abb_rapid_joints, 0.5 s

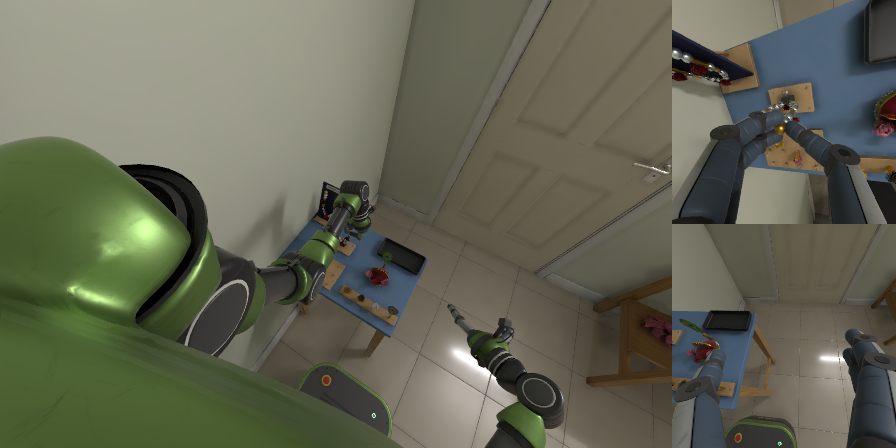R joints 16 -23 120 58 -78 44, 465 -189 275, 76 11 -64, 14 -99 0, 126, tips 0 -75 146, 12 74 147, -12 74 147. L joints 7 22 66 20 -97 66, 594 291 154, 10 30 -95, -29 -90 -32, 1, tips 0 10 145, 12 -9 146, -12 -8 146. Torso joints 810. Base. Head 32 56. Camera 93 38 1024, 47 30 -83, 54 -84 0
T_ROB_R: MoveAbsJ [15.7,-22.9,120.5,57.6,-77.9,44.2], vmax, fine, tool0;
T_ROB_R: g_MoveTo 126.1;
T_ROB_R: Set_thumb [0.0,-74.9,145.6];
T_ROB_R: Set_index [11.5,73.7,146.7];
T_ROB_R: Set_middle [-11.5,73.7,146.7];
T_ROB_L: MoveAbsJ [7.4,21.8,66.3,19.6,-97.0,65.7], vmax, fine, tool0;
T_ROB_L: g_MoveTo 0.7;
T_ROB_L: Set_thumb [0.0,9.6,144.9];
T_ROB_L: Set_index [11.5,-8.8,146.0];
T_ROB_L: Set_middle [-11.5,-7.7,146.5];
Set_torso [810.0];
Set_base [0.0,0.0,0.0];
Set_head [32.5,55.7];

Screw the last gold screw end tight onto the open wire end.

T_ROB_R: MoveAbsJ [15.7,-22.8,120.3,57.6,-77.9,44.2], vmax, fine, tool0;
T_ROB_R: Set_index [11.5,73.6,146.8];
T_ROB_R: Set_middle [-11.5,73.6,146.8];
T_ROB_L: MoveAbsJ [8.3,21.3,67.0,-1.9,-109.9,-4.7], vmax, fine, tool0;
T_ROB_L: g_MoveTo 0.0;
T_ROB_L: Set_thumb [0.0,4.4,143.1];
T_ROB_L: Set_index [11.5,-5.6,144.6];
T_ROB_L: Set_middle [-11.5,-3.5,144.9];
Set_base [0.0,0.1,0.0];
Set_head [32.4,55.7];
